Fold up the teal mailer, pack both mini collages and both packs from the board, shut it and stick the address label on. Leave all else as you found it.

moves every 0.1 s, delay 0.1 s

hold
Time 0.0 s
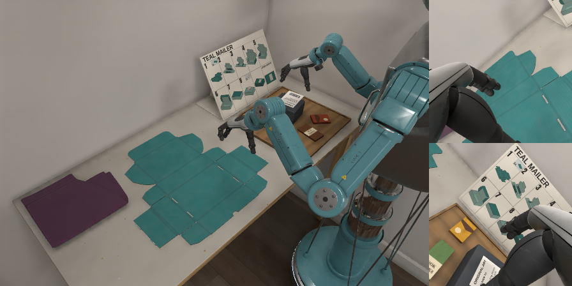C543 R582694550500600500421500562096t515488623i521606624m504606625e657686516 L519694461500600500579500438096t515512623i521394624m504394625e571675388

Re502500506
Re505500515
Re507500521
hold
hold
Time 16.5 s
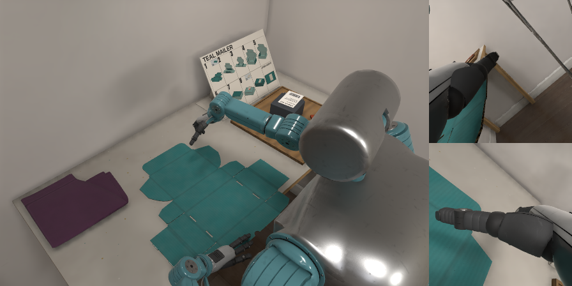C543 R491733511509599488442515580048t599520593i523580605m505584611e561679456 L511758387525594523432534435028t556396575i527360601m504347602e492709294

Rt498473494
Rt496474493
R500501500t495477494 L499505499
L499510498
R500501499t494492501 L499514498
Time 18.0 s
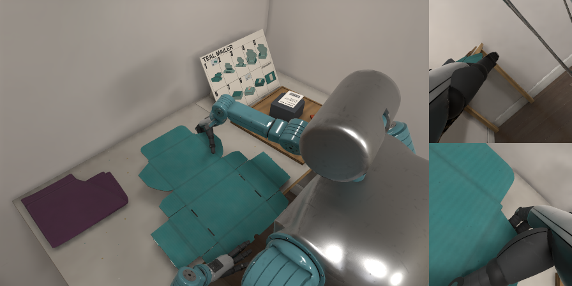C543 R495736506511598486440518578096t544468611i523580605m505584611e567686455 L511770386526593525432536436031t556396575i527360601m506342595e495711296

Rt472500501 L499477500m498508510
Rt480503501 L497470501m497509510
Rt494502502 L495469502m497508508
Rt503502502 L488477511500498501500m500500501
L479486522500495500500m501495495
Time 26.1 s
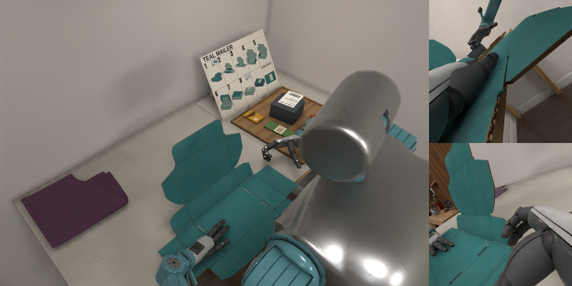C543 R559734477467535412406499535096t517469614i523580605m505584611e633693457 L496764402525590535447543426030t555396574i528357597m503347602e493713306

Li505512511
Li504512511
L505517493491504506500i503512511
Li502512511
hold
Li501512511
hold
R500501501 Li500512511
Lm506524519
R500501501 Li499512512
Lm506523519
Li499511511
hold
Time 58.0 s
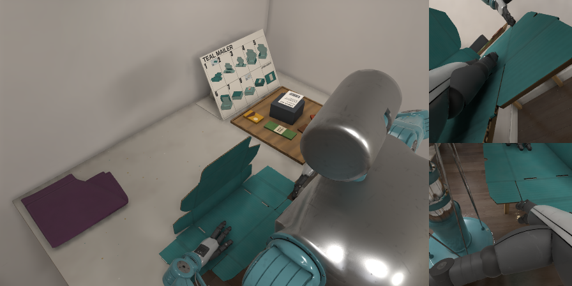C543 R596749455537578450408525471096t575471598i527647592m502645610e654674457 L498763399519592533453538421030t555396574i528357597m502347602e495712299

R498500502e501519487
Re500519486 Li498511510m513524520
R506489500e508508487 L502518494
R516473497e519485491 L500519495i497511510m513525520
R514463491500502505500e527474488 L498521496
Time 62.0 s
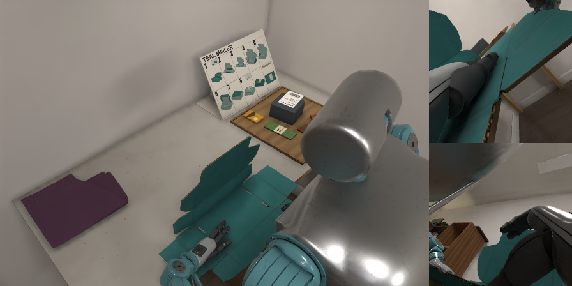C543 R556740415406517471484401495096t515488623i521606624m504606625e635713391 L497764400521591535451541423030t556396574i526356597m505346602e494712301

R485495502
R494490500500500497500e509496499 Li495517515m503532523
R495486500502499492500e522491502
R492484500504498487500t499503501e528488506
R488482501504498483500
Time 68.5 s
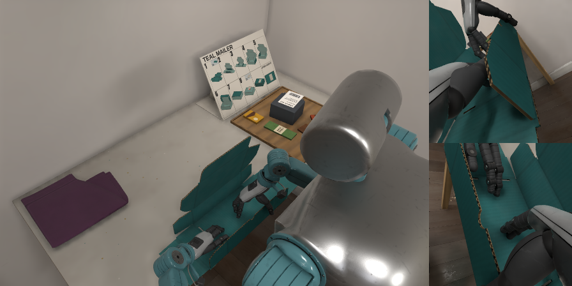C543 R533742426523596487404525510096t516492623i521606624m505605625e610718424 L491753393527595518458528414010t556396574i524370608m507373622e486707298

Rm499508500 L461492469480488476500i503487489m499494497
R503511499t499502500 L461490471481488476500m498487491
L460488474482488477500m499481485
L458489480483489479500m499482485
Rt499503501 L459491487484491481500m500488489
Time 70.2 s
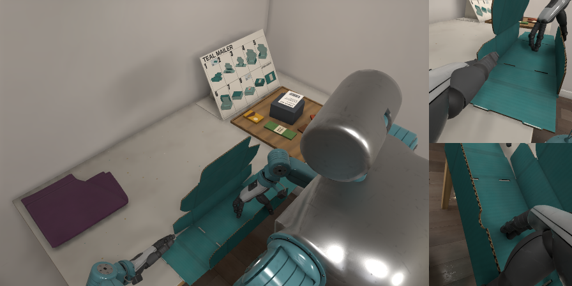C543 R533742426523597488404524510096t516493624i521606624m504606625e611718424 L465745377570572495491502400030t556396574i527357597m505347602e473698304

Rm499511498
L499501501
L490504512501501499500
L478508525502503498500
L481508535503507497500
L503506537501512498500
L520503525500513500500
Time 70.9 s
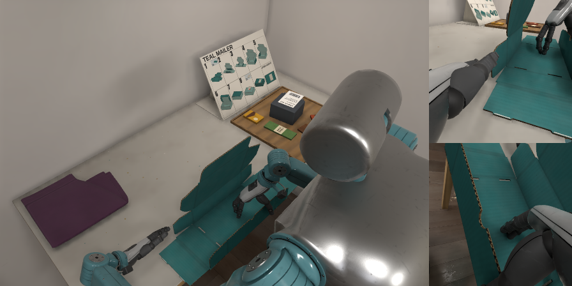C543 R533742426523596488404525510096t516493624i521606624m504606625e611718424 L461748389572569490481506402030t556396574i527357597m505347602e469696326

L522501500500510501500
Rt499501500 L520500483500507501500
L522499480500506500500
Rm500511499 L527498487500506499500
Rt500501500 L531498494500505499500
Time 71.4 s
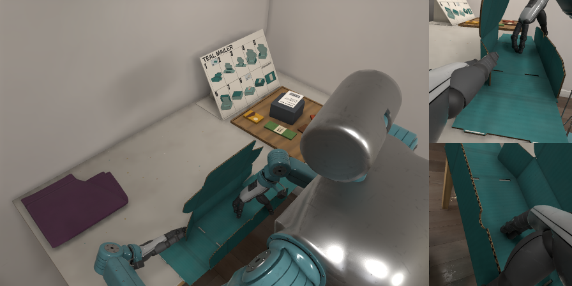C543 R533742426523596488404525510096t516493624i521606624m504606625e611718424 L472747384569570481468505405030t556396574i526356596m505347602e472699321

L532498501
Rt499502501 L530498508
Rt499502501m500512499 L525498515
L518500522
Rt499501500 L511501525
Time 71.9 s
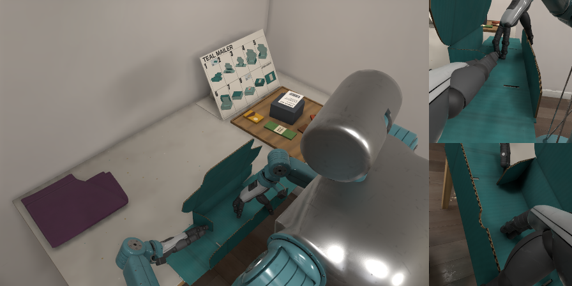C543 R533742426523596488404525510096t516493624i521606624m504606625e611718424 L488746388568570479465505406030t556396574i527357597m504347602e477704316

Rt499503501 L504502523
L500502519
L498502515
Rt499501500 L498501506
Rt499501499m499512498 L499500491m499499499
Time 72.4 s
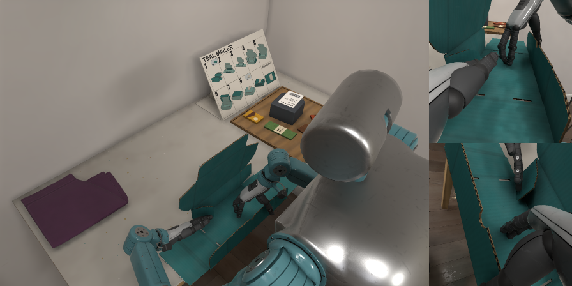C543 R533742426523596488404524510096t516493624i521606624m505606625e611718424 L489747397569570479465506406030t556396574i527357597m505347603e478704324

L497499479e496499477
L492500473
L486501474
L479502480
Rt498500500 L479502487
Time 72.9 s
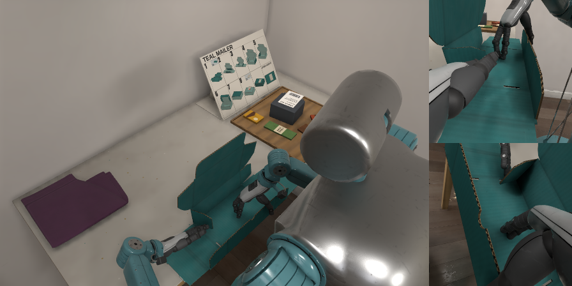C543 R533742426523597488404524510096t516493623i521606624m504606625e611718424 L485746386568570479465506406030t556396574i527357597m504346602e476703315

Rt498500500 L487501495
Rt498500500
hold
hold
hold
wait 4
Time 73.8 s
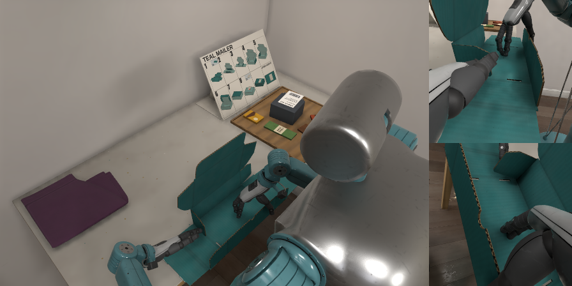C543 R533742426523597488404524510096t516492623i521606624m504606625e611718424 L481747383568570479465506406030t556396574i527357597m504346602e474702314

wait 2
Rt498501500
hold
Rm500513497
L493500489500498500500
R503511499498499495500 L484499471500494500500
R503511499499499496500 L484499457500494500500
R503511499500499497500 L492499452500499500500
Rt498500500 L504500453499505500500
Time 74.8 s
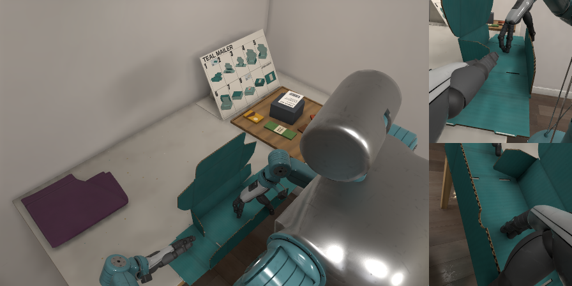C543 R533742425523597489403524510096t516492623i521606624m504607625e611718424 L476746373569570483471506404030t556396574i527357597m504346602e475700304

R502511499m500512498 L512500456499508499500
Rt498501500m499512499 L522502460500508499500
L533503464
L540504483
L541504509
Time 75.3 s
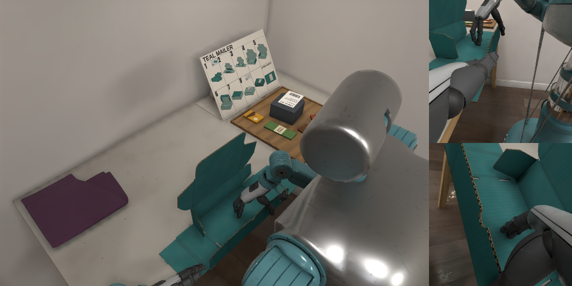C543 R533743425521597490403522511096t515492623i521606624m504607625e612718424 L487747349567570477462506408030t556396574i527357597m504346602e481695282

L524503525
L498501525499501499500
Rt499501500 L481500525500502500500
L479501529500503500500
Rm500510498 L485501535500505500500
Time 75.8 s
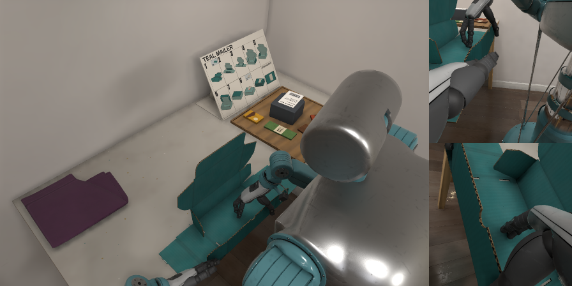C543 R533743425521597490403522511096t515492623i521606624m504609625e612718424 L491747360567570475460506409030t556396574i527357597m505347603e479701293

Rm500509498 L492500537500506500500
L499500536500508500500
Rt500500501 L504500535500509500500
Rm500508499 L509501532500510500500m499499498
Rt500501500 L513501528500511500500
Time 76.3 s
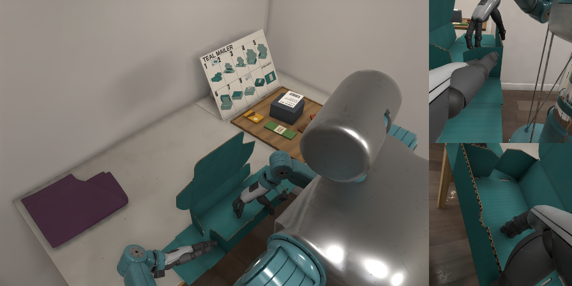C543 R533743425521597490403522511096t515491623i521606624m504609625e612718424 L490747377563569466448506415030t556396574i527357597m504347603e476703316

Rm501507500 L515501522500513501500m499499498
Rm501506500 L514500516500513501500m500499499
L513500510500512500500
L512500505500510500500i500500499m501500501
Rm500506500 L504501501500503500500
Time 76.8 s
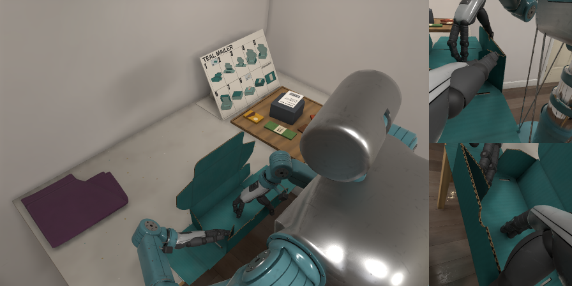C543 R533743426521597490403522511096t516492622i521606624m504608625e612718424 L497748386554570453430506428030t556396574i527357597m504346601e478703329

Rm500505500 L493501498500494500500
L484501491500487500500
L480501482500484500500i500499500
Rt498501500m500504500 L480500474500484500500
L484500469500486500500i500500501e498496455
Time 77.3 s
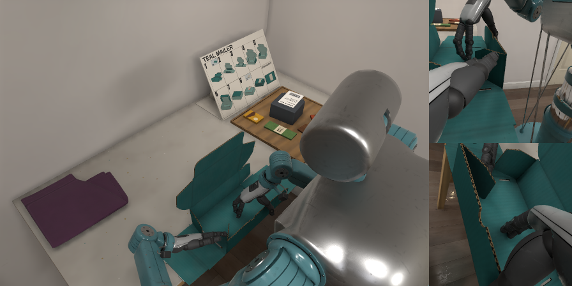C543 R533743426521597490403522511096t516492622i521606624m504608625e612718424 L492748381561570462443506418031t556396574i527356596m504346602e477704316

L490500476500491500500i500501501
L495500488
Rm501503501
L499501501
hold
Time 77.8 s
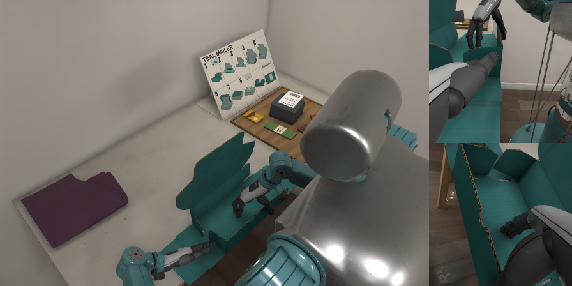C543 R533743426521597490403522511096t516492622i521606624m504608625e612718424 L489747373564570469452506412030t556396574i526356597m504346602e476702308

hold
Rm500503500
Rm500502500
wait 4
Rm500501501
hold
hold
Rm501500502 L490505489511499507500
L481509478522499513500
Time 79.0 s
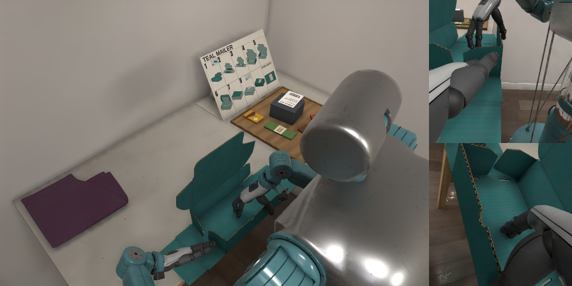C543 R533743426521597490403522511096t516492622i521606624m504607625e612718424 L487748372562574473452509413030t556396574i526356597m505346602e477702305

L476511472526500517500
L475511474527501517500
Rm500500501 L474510476527500517500
L473510476526499517500
L474512472524498515500
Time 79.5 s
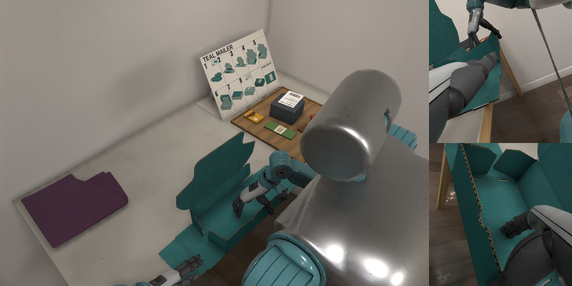C543 R533743426521597490403522511096t516492622i521606624m504607626e612718424 L473754360537592515446534423030t556396574i526356597m505346602e483699285

L476515467520497511500
L481521464514495505500
L488527466508494500500
L499532484
L508531505500498499500
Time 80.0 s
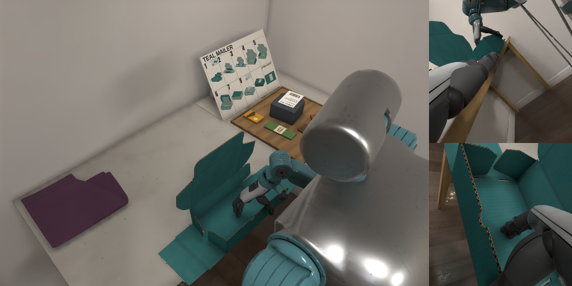C543 R533743426521597490403522511096t515492622i521606624m504607626e612718424 L465766345527588539449547428030t556396574i526356597m505346602e489701281

L515520520
Rm500499500 L517505523
L512486516
L504471508e500489482
Rm500499501 L501461506m500499499
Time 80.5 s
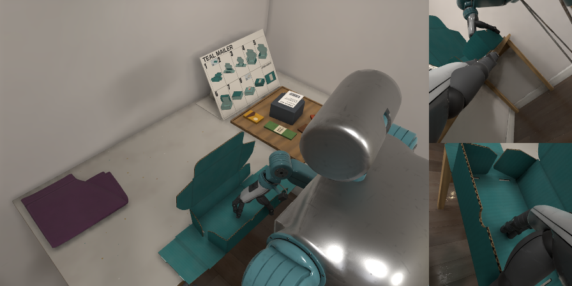C543 R533743426521597490403522511096t515492622i521606624m504607624e612718424 L471765353527589538450546427030t556396574i526356597m505346602e492702281

L504459510
L508458515
Rt499501500m500499502 L513459520
R504510499 L518462524m499499498
Rm501498502 L522467527
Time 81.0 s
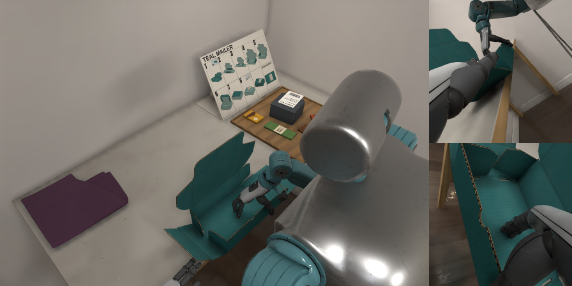C543 R533743426521597490403522511096t516492622i521606624m504607625e612718424 L475745360527589537449546427030t556396574i526356597m505347603e491697274

L527474530m499497496
L530480532m499498497
Rm500498502 L531487533
L528493529e499509512
L508498509m500500499
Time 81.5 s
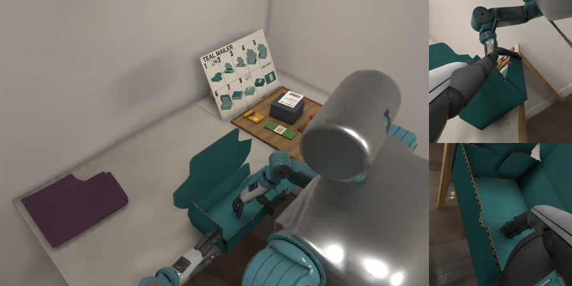C543 R533743426521597490403522511096t516492622i521606624m504607625e612718424 L491734377527589538450546427030t556396574i526356597m504347601e490699278

L485502486
L471509471m500501500
L468516468m501500500
L470523470m501500501
L471527471
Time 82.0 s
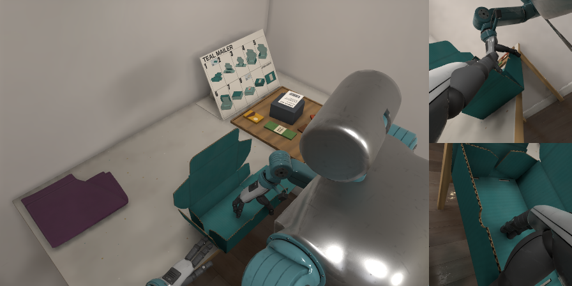C543 R533743426521597490403522511096t516492622i521606624m504607625e612718424 L480740365527588538450547427030t556396574i526356597m504347601e490696273

L469520471
L467507474501500500500
L470493491504499498500
L476483510507498495500
L483478525508498494500
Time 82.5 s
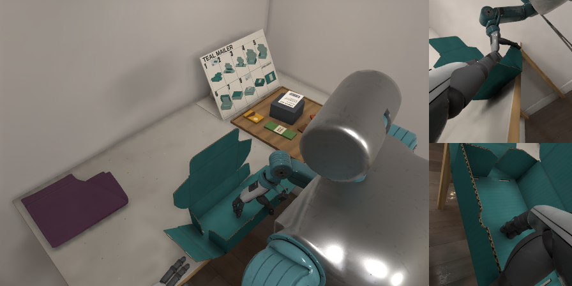C543 R533743426521597490403522511096t516492622i521606624m504607625e612718424 L465741358530585544453553430030t556396574i526356597m505347602e487696277

Rm500498501 L487477529508498494500
L493485520506499496500
hold
hold
Rm500497502 L499500501
L499500501
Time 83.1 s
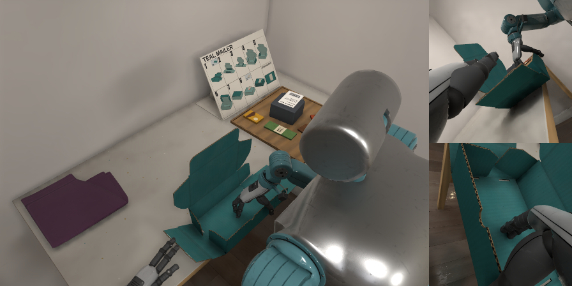C543 R533743426521597490403522511096t516492622i521606624m504607625e612718424 L462734366534579551457562434030t556396574i526356597m505347602e484699283

hold
Lt505503502i500503503m500501501
Lt520524515i498511512m500509509
Lt519553533i496525521m499519515
Lt493579544i495532522m499535519
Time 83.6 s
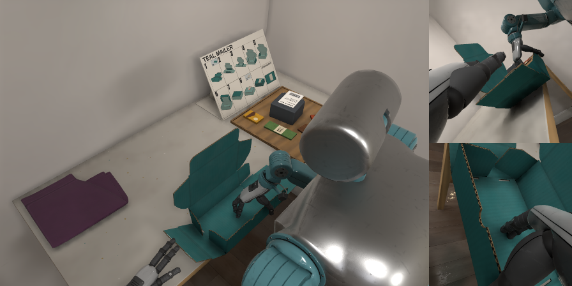C543 R533743426521597490403522511096t516492622i521606624m504607625e612718424 L462734366534579551457562434042t574419589i524368609m504356611e484699283

Lt448590535m500536514
Lt447565518i499514507m500525508
Rm499497501 Lt460536502
Lt484515497m500504501
Lt491506498
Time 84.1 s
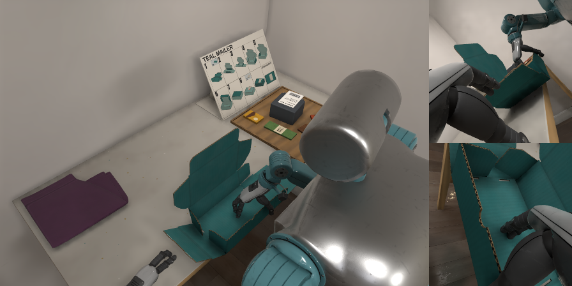C543 R533743426521597490403522510096t516492622i521606624m504607625e612718424 L462734366534579551457562434096t519510624i522394624m504393626e484699283

hold
hold
Rm500497502
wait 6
Lt500497501i500503501m500503500
L500501501t500492501i500508501m500508499
L501501502t500488501i500511501m500511500
L502501503t500488500i500512500m500512500
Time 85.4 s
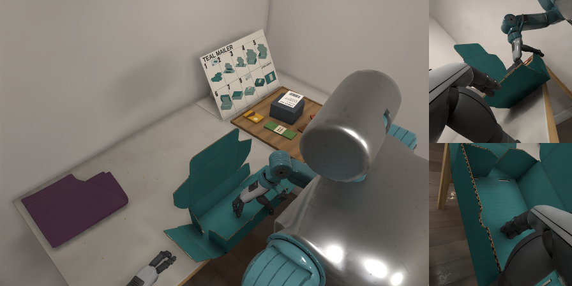C543 R533743426521597490403522510096t516492622i521606624m504607625e612718424 L462734366534579551457562434096t515509624i521398625m504397625e484699283

L503501503501500499500t500489500i500511500m500513500
L503502504t500488500i500512500m500512500
L503502504502500499500t500497500i500501500m500501500
Rt500500501 L504502505502500499500t500489500i499506500m500502500
L505503506502500499500t500498500i500502500m500503500
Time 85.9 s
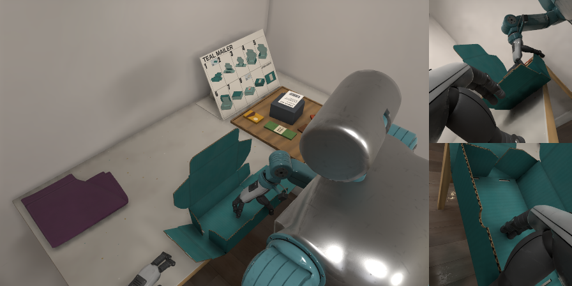C543 R533743426521597490403522510096t516492622i521606624m504607625e612718424 L463735367535578553458563435062t515491624i521415626m504414625e485700283

L506503507502500499500t500496500i500504500m500505500
Rt499502500 L506503507502499498500i500502500m500505500
L507504507503500498500t501489499i500508499
L508504509503500498500t500499500i500501500e503504504
Rm500496501 L508504510503500498500t500502500i500499500
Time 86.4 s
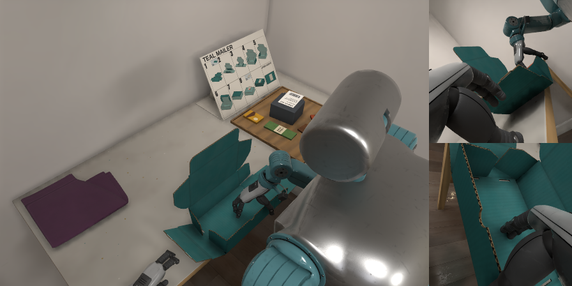C543 R533743426521597490403522510096t516491622i521606624m504607625e612718424 L467736371537574557460568438047t516482624i521422625m504419625e488703286

L509505510503500498500
L510503510504500497500
Rt498501500 L513490514505500496500
L517477519507500496500
Rm500496502 L520472522
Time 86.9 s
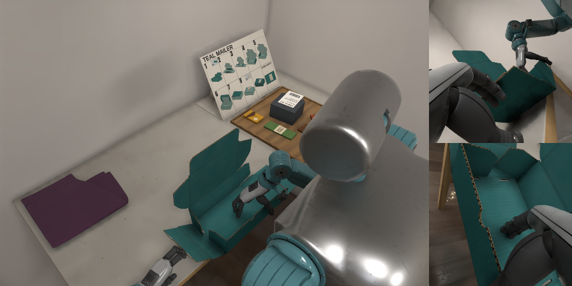C543 R533743426521597490403522510096t516491622i521606624m504607625e612718424 L473734377541567562464574443052t515486624i521420625m504420625e491706288

L520475522
L519487521
L517499521
L518503524
Rm500496502 L519503528499500500500m500499500e501506513
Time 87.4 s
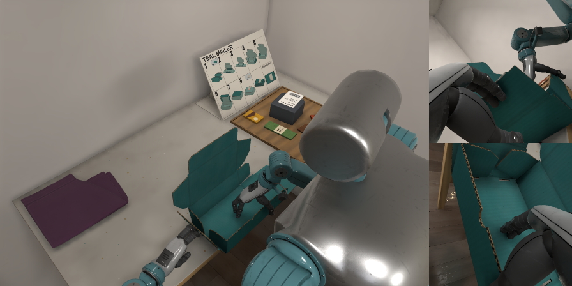C543 R533743426521597490403522510096t516492622i521606624m504606625e612718424 L483727388541565564464576445052t515486624i521420625m504420625e494709291

L519505535498502501500
L517507539498503502500
L511505532497502502500
Rm500496502 L506502521496501502500
L504501515495500503500
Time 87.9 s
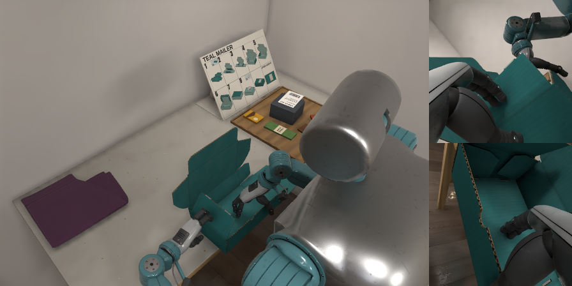C543 R533743426521597490403522510096t515492622i521606624m504606625e612718424 L491729404542568560461573444051t515486624i521422625m504419625e491711302

L503501513493500505500i500497500
L502504512489500508500i500497500
L503507511484500511500i500497501
L504509510482499512500
Rt499501500 L504510508481499513500i500501500m500500501
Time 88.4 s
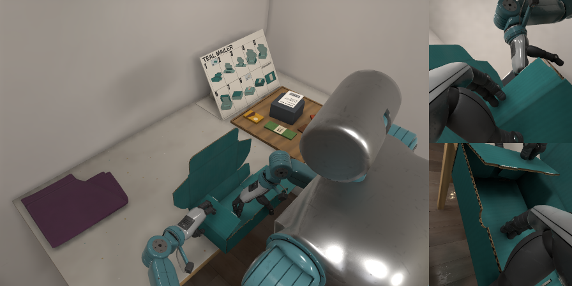C543 R533743426521597490403522510096t515492622i521606624m504606625e612718424 L493730409532583546452556432053t515486624i521418626m504420625e484708307

L504512507479500514500
L504513506479500514500
L502511504485500509500
hold
hold
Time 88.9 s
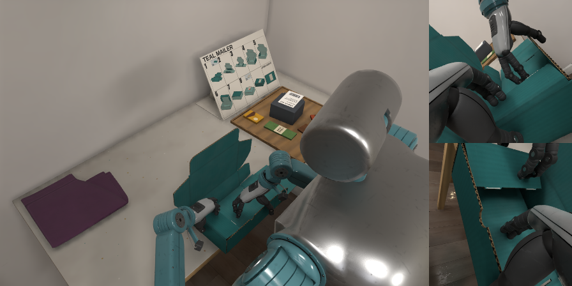C543 R533743426521597490403522510096t515492622i521606624m504607625e612718424 L494733412514596522445527421053t515487624i521420625m505418624e477704314

Lm499503502
Rm501496502
Rt500501500 Lm499503503
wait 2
Lm500503502
Rt499500500
Rm500496502 L499511499495500501500t500496500i500505500m500501501
L500512500494500502500t500495500
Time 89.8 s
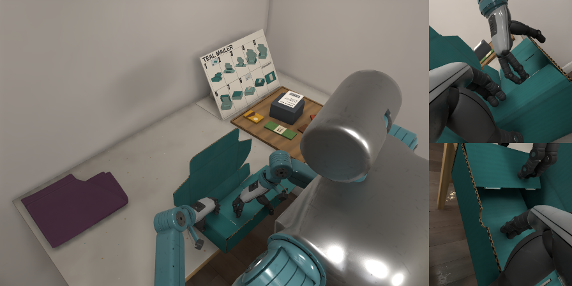C543 R533743426521597490403522511096t516493622i521606624m504607625e612718424 L494733412514596522444527421051t515486624i521421625m504419625e477704314

L501512500493501503500i500505500m499500500
L500513498494502502500t499500500i500499500m500500501
L499514496495503501500t500494499i500504499m500502500
L498514495496504500500
Rm500496501 L498514494495504501500
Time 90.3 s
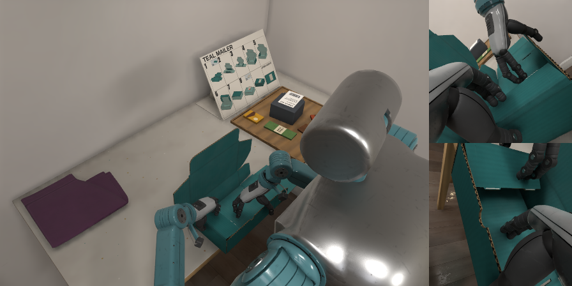C543 R533743426521597490403522511096t516492622i521606624m504606626e612718424 L494733412513597520441524423048t515482624i521421625m504418624e477704316

L499515494495504501500i500506500
L499515494
Lm501504501
hold
L500514494
hold
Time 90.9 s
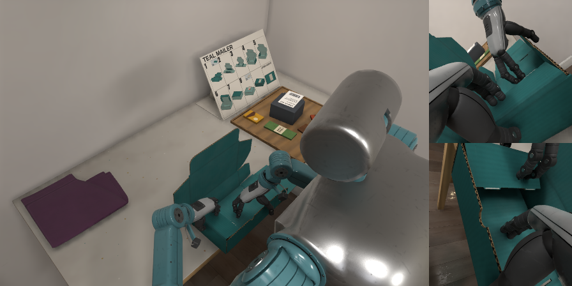C543 R533743426521597490403522510096t516492622i521606624m504607625e612718424 L494733412514597520439524425047t516480624i520419625m503417624e476703316

hold
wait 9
Rm500495502
hold
hold
hold
